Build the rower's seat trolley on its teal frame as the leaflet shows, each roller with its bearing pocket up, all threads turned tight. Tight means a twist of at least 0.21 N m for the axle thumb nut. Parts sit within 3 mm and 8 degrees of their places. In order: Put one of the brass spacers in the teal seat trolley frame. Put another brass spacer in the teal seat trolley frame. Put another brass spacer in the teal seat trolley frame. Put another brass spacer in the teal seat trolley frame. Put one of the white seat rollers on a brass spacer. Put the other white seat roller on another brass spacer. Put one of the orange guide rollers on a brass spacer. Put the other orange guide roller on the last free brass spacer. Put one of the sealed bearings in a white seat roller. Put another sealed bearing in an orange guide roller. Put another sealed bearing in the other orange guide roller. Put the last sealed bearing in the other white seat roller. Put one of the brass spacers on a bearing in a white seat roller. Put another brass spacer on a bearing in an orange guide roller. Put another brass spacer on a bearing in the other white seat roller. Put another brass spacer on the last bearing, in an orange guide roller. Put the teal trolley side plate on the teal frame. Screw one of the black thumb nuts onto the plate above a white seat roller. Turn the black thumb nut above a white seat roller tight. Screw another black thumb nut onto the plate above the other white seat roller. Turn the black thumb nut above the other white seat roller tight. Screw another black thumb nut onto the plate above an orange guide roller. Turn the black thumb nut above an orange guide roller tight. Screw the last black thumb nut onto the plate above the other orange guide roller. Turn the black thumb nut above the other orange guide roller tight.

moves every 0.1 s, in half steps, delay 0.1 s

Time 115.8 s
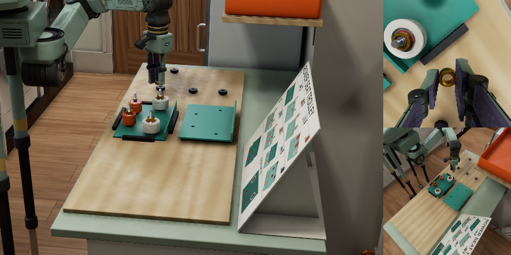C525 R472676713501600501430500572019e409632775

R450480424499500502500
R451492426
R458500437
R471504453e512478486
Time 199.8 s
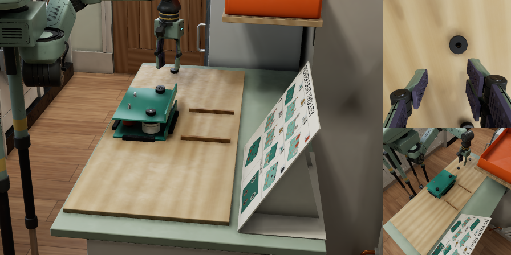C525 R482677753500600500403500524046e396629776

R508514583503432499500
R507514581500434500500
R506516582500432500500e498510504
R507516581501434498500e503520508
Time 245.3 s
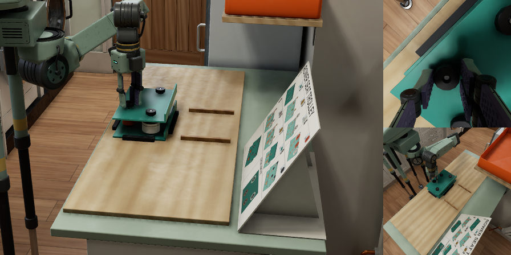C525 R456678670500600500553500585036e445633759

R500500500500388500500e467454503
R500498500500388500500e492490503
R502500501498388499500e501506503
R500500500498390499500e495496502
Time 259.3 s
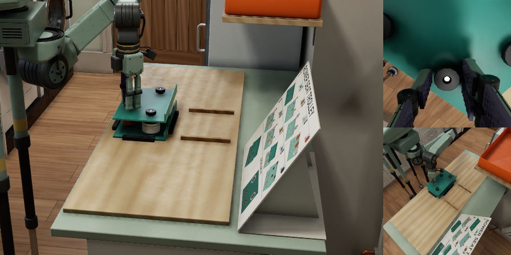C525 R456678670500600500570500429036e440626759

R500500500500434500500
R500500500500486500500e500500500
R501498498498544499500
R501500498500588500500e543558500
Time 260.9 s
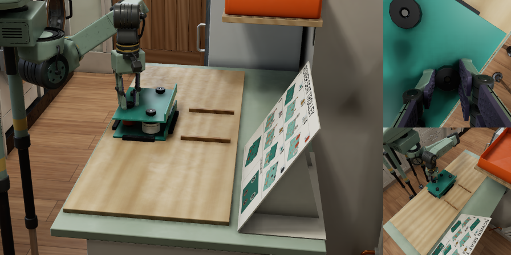C525 R456678670501600500402500478027e447637758

R500500500500612500500e500500500
R499500502500612500500e503506499
R499500502500610500500e500502500
R500500500500612500500e500500500
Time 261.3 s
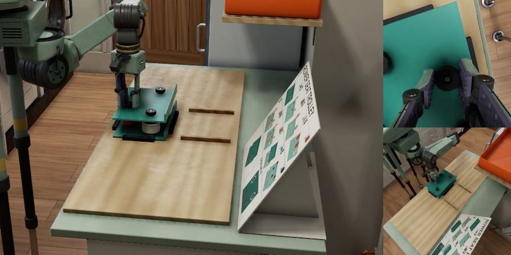C525 R456678670500600500418500558027e448637758

R502500501500610500500e504504497
R502500501500610500500e498498499
R502500501501610498500e496494500
R502500501501610498500e498496499
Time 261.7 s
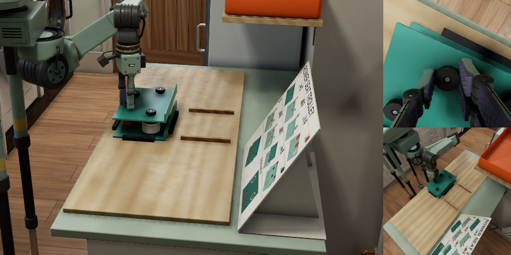C525 R456678670500600500487500599027e447637758

R502500501501612498500e498496499
R502500501501610498500e501500498
R502500501500608500500e506508497
R503500499500604500510e519526494
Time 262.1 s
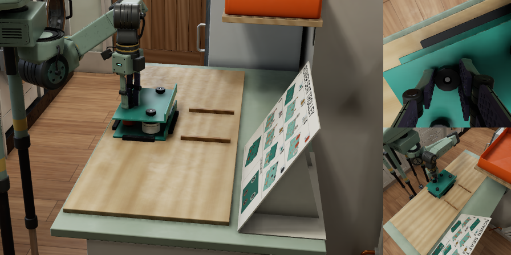C525 R456679670500600500565500576027e448638758

R503500499501564498509
R503500499501512498500
R500498500500456500500
R497498501500412500500e461442509
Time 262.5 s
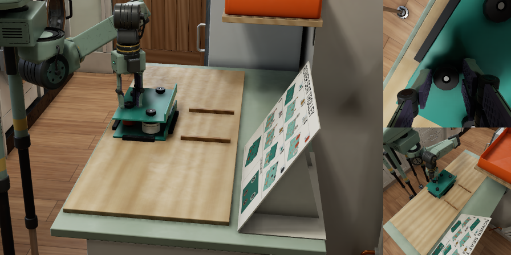C525 R456679670500600500586500551037e449639758

R500500500500392500500
R500500500500390500500e464450504
R500500500498392499500e478474502
R500500500498390499500e489490503
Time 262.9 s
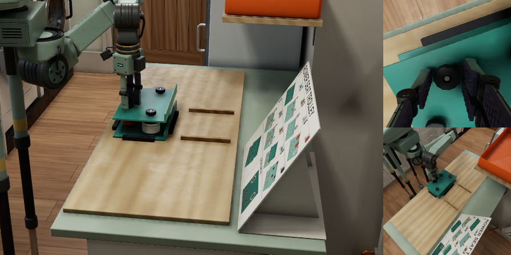C525 R456678670500600501524499597037e441628759

R500500500498388499500e497500501
R500500500499390502500e506510501
R500500500499388502500e504506500
R500500500500390500500e497494501
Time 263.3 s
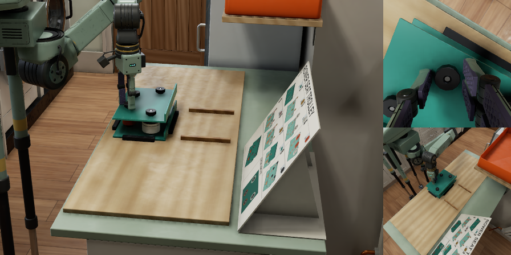C525 R456678670500600500444500583037e441628759

R500500500500388500500e493492501
R500500500500388500500e497498501
R500500500500390500500e504508500
R500500500500392500500e504506500
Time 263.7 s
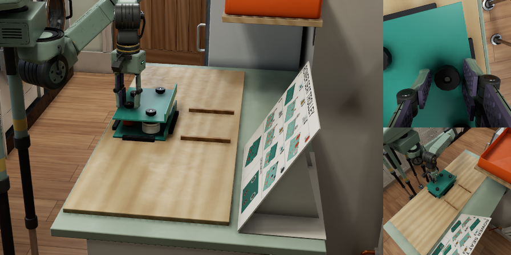C525 R456678670500600500401500514037e441627759

R500500500500388500500e497496501
R500500500501390498500e500498500
R500500500501390498500e502502501
R500500500500390500500e502504501
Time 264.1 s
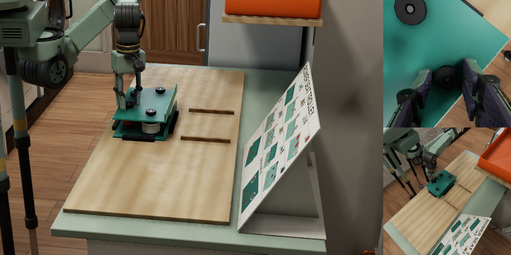C525 R456678670501600500423501436037e441627759

R500500500500388500500e499498502
R500500500500392500500e495492502
R500500500500388500500e499500502
R500500500498390499500e502506501
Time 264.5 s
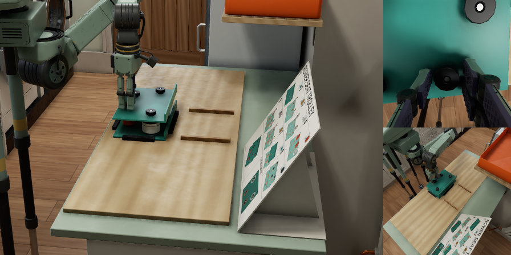C525 R456678670500600500496500400037e441627759

R500500500498390499500e502504501
R500500500500398500500e497496501
R500500500500434500500
R500500500500478500500e500500500
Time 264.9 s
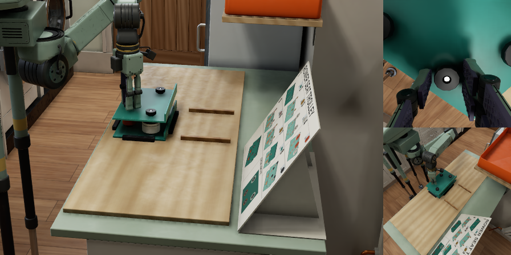C525 R456679670501600500567500426037e440626759

hold
hold
hold
hold
R500500500500542500482
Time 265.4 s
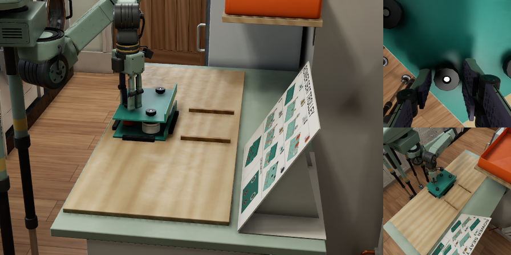C525 R456678670501600500570500428037e441627759

R500500500500586500500
R500500500502600501500
R500500500502602501500e528538494
R500500500500602500500e508512497
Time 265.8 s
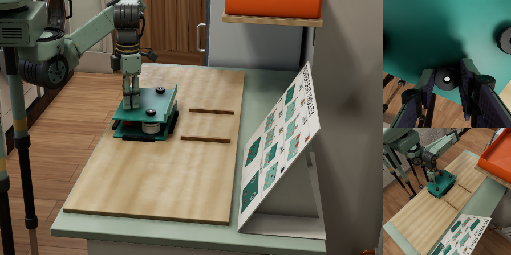C525 R456678670500600500516500401028e448637758

R500500500500600500500e500500500
R500500500500602500500e500500500
R500500500500602500500e497496501
R500500500500602500500e495492502
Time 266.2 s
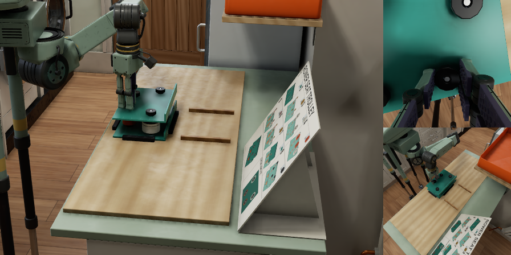C525 R456678670500600500444500417027e447637758

R500500500500600500500e498498499
R500500500500600500500e501502498
R500500500500602500500e503504499
R500500500500602500500e504504497
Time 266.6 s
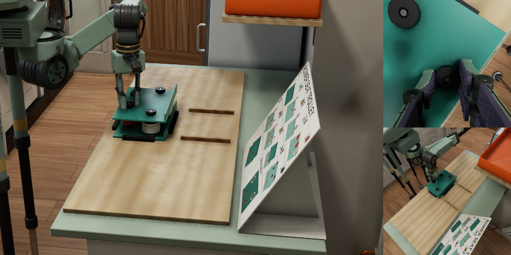C525 R456679670500600500402500479027e447637758

R500500500500600500500e503504499
R500500500500602500500e498496499
R500500500500604500500e496492500
R500500500500602500500e498496499
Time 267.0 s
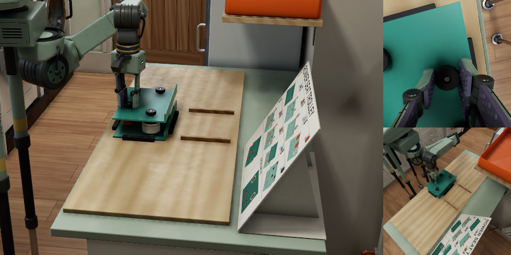C525 R456679670500600500415500552027e447637758

R500500500501600498500e501500498
R500500500501584498500e501500498
R500500500500564500500e496494500
R500500500500556500500e503504499
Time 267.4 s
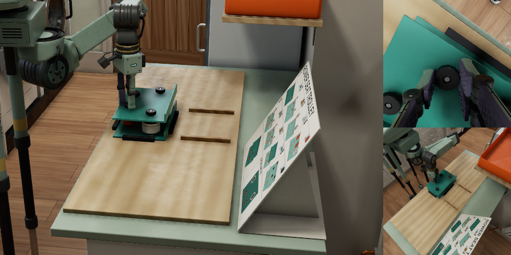C525 R456679670500600500471500596027e447636758

R500500500500554500500e503504499
R500500500502556501500e500496500
R500500500500554500500e502502496
R500500500500554500500e498496499
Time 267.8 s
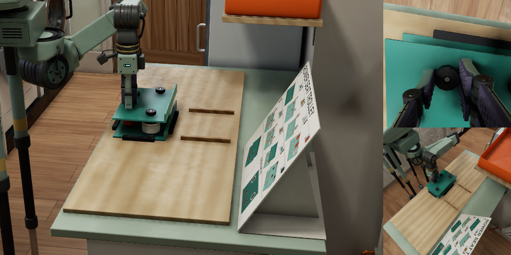C525 R456679670500600500507500600027e448637758

R500500500500554500500e501500498
R500500500500554500500e504504497
R500500500500556500500e498496499
R500500500500556500500
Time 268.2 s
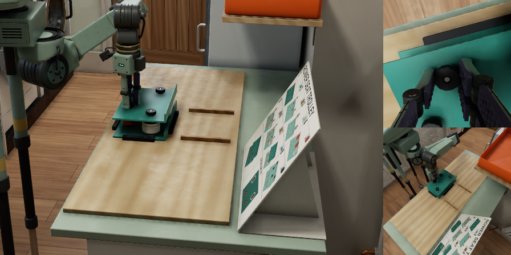C525 R456679670500600500545500589027e447637758

R500500500500554500500e504504497
R500500500500498500500e500500500
hold
hold
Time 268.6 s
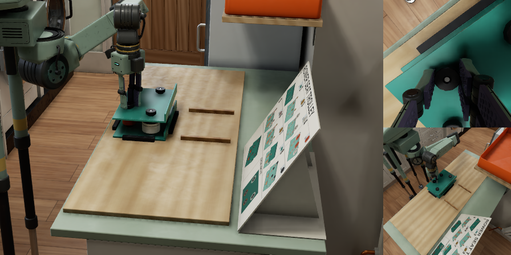C525 R456679670500600500560500580027e448638758

hold
hold
R500498500500510500500
R500498500500522500500e496492500
R500498500500528500500e487480502
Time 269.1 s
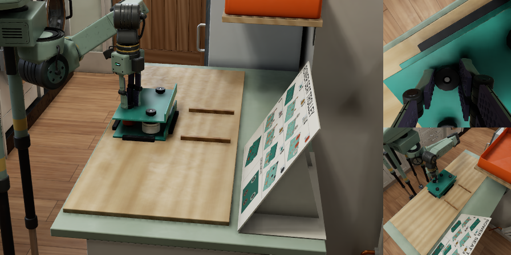C525 R456679670500600500563500578027e448638758

R500498500500528500500
R500498500500518500500
R500498500500508500500
hold
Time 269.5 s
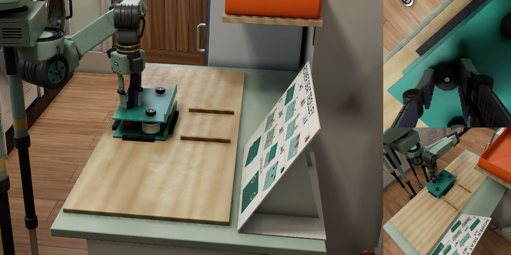C525 R456679670500600500573500569027e447637758

hold
R500498500500502500511
R500494500500500500500
R500470500
R501446503500498500529e491472495
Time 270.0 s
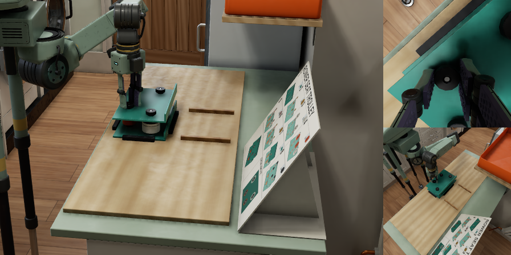C525 R456677670500600500573500569035e447636758

R509436518500488500500e477470506
R518440539500478500500e464478517
R530462563500466500500e450496535
R539482584500458500500e433504546
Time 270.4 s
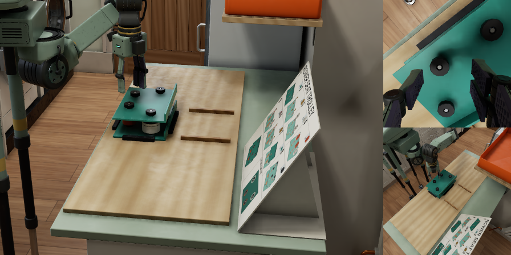C525 R459664676500600499564500577060e439631762

R544492596502456501500e409488547
R544494600502454501500e410484538
R545494599502452501500e428494530
R545494599501452498500
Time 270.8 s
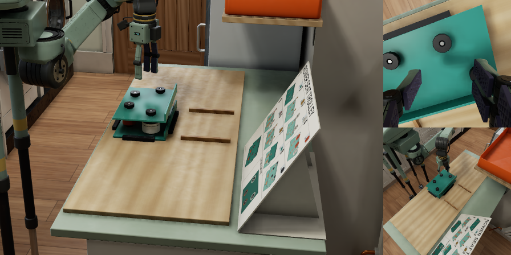C525 R468662697500600499535501594060e422630771

R545494599501454498500
R544494593503456499500
R534496572503466499500
R523498551503476499500e483494502
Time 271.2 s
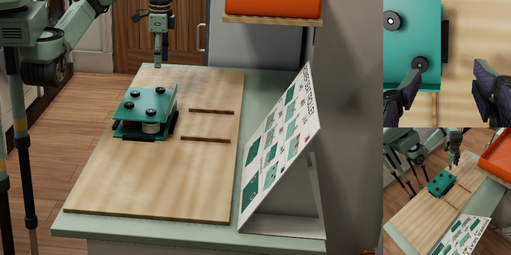C525 R478661719500600499499501600060e414632774

R512498524e491492500
hold
R500500500500500500500
hold
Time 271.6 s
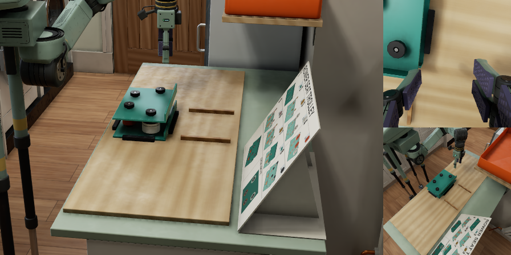C525 R480661722500600500495500600060e413631774

hold
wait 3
R501502498
R501504498
hold
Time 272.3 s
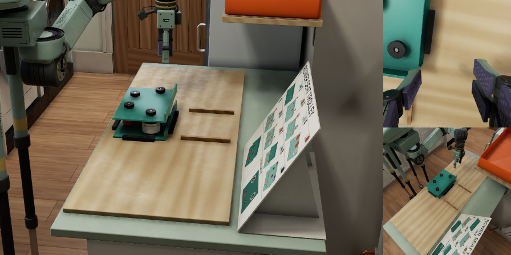C525 R480661721500600500494500600060e413631774

hold
hold
hold
hold
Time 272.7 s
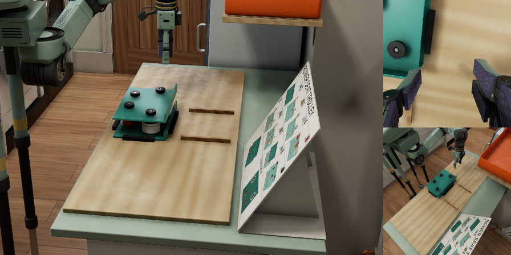C525 R480661721500600500494500600060e413631774

hold
hold
hold
hold
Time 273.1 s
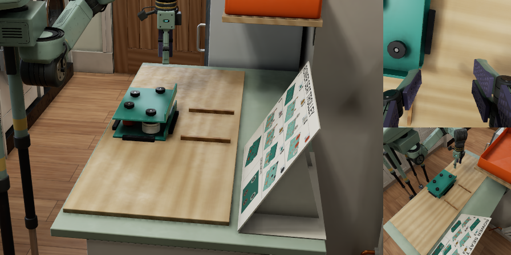C525 R480661721500600500494500600060e413631774

done
